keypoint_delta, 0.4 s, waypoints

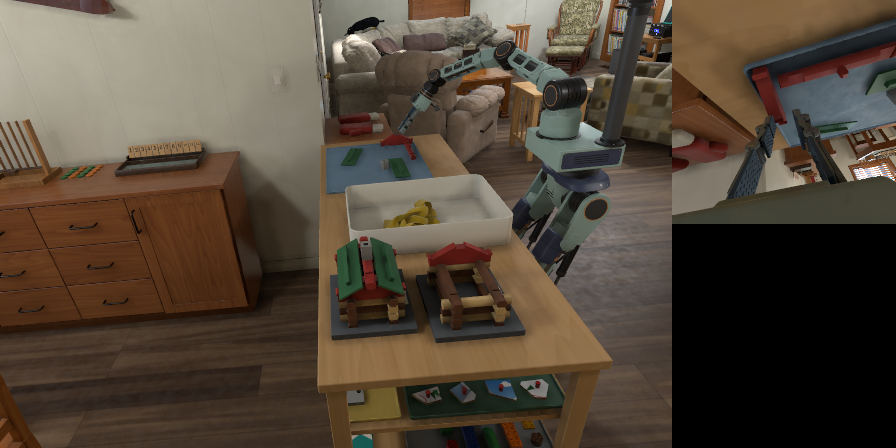R 274 670 2127, -60 80 -2, 2 -1 -100, 32. Base. Camera 764, -4 49 87, 100 9 0

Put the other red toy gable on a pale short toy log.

R500500500 B500479501
